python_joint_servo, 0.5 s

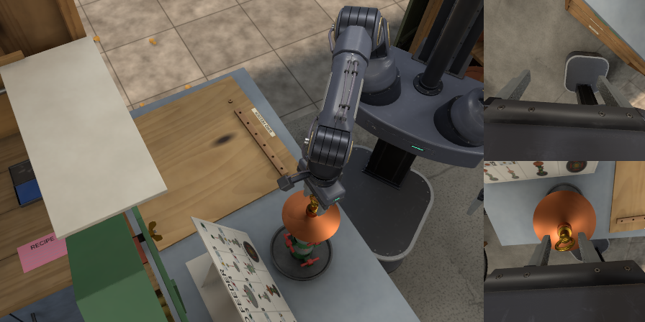R joints -24 51 -14 47 -9 88 46, 602 -91 319, 0 0 -100, -51 -86 0, 44. L joints -8 12 -9 98 -19 70 5, 424 282 301, 0 0 -100, 0 -100 0, 110. Torso joints 585. Base. Camera 1114 30 1306, -45 -27 -85, -53 85 0
right.servo_j([-0.421, 0.883, -0.243, 0.827, -0.150, 1.536, 0.799])
right.gripper.move(0.044)
left.servo_j([-0.132, 0.205, -0.165, 1.718, -0.337, 1.229, 0.085])
left.gripper.move(0.110)
torso.move(0.585)
base.move(0.000, 0.000, 0.000)

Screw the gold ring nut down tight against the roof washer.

right.servo_j([-0.331, 0.874, -0.021, 0.829, -0.313, 1.552, -0.346])
right.gripper.move(0.004)
